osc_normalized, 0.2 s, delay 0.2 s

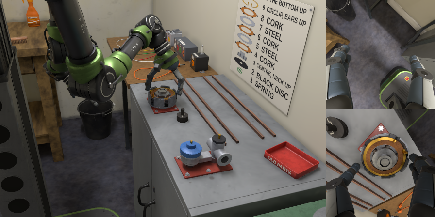R 430 74 968, -1 0 -100, -79 61 1, 109, tips 0 -55 146, 12 69 147, -12 72 147. L 145 509 738, 33 33 -88, 63 -77 -5, 126, tips 0 75 145, 12 -74 147, -12 -74 147. Base. Camera 101 -938 1500, 26 82 -50, 96 -29 2

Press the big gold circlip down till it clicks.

[-0.012, 0.011, 0.015, 0.013, 0.005, 0.000, -0.72, 0.000, 0.000, 0.000, 0.000, 0.000, 0.000, 0.000, 0.000, 0.000, 0.000, 0.000, 0.000, 0.000, 0.000, 0.000, -1.00, 0.000, 0.000, 0.000, 0.000, 0.000, 0.000, 0.000, 0.000, 0.000, 0.000, 0.000, 0.000]
